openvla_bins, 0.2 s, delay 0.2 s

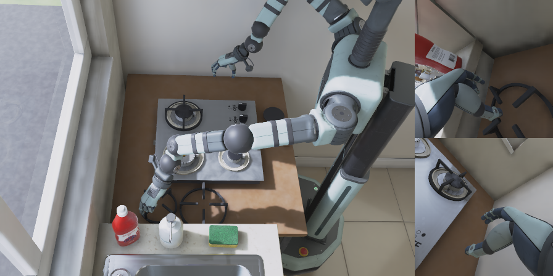R 69 -265 1751, -7 58 81, -99 -15 3, 65, tips 13 1 105, 20 78 105, 5 79 105, -9 34 55. L -201 238 1479, -6 58 81, 62 -62 49, 44, tips 13 -1 104, 13 -77 105, 5 -37 62, -8 -34 56. Base. Camera 1429, 6 -58 -81

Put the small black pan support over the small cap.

128 128 128 128 128 128 206 128 128 128 128 128 128 128 128 128 128 128 128 127 132 132 128 128 128 139 128 128 128 128 128 128 128 128 128 128 128 128 128 128 128
